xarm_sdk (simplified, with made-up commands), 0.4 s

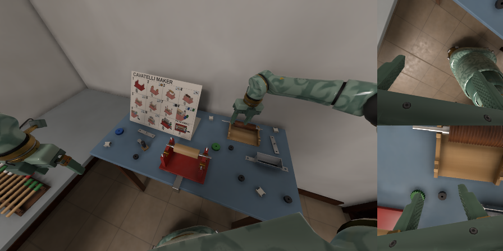R 518 -340 140, 3 9 -100, -19 -98 -10, 58. L 381 352 193, 0 -1 -100, -19 -98 1, 110. Base. Camera 145 -15 587, 66 -13 -74, -19 -98 0
right.set_servo_cartesian([517.6, -340.1, 139.6, -174.3, -0.8, -11.1])
right.set_gripper_position(447)
left.set_servo_cartesian([381.3, 351.5, 193.2, 179.5, -0.4, -11.0])
left.set_gripper_position(850)
base.move(0.0, 0.0, 0.0)

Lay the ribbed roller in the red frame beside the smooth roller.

right.set_servo_cartesian([534.5, -383.6, 133.1, -175.8, -0.3, -53.0])
base.move(0.1, 0.0, 0.0)
